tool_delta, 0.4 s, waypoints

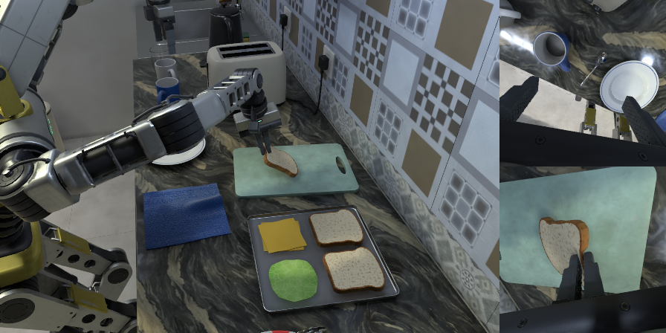R 34 633 900, 22 98 5, -95 22 -20, 5. L -264 456 1211, 0 100 0, 48 0 -88, 110. Base. Camera 718, -1 61 79, 100 1 0

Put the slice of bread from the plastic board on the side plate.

R470514427504497489502 L500500500 B500500500
